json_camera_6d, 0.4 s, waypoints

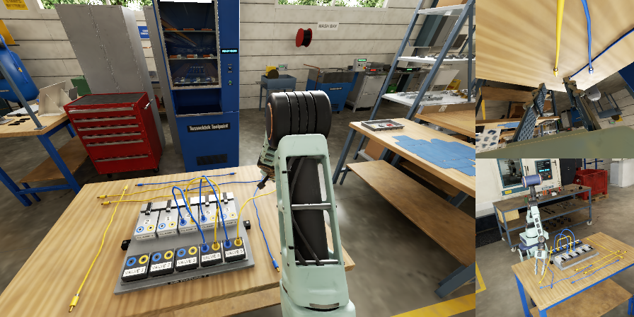R 204 112 891, 34 38 86, -83 -30 46, 44. Base. Head -12 33. Camera 670, 0 -83 -55
{"arm": {"position": [0.204, 0.112, 0.891], "rotation": [-0.434, 0.875, -0.214, -0.834, -0.301, 0.463], "gripper": 0.044}, "base": [0.000, 0.000, 0.000], "head": [-0.202, 0.584]}

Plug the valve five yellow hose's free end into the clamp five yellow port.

{"arm": {"position": [0.204, 0.123, 0.908], "rotation": [-0.393, 0.891, -0.228, -0.866, -0.276, 0.417], "gripper": 0.044}, "base": [0.000, 0.000, 0.000], "head": [-0.202, 0.584]}
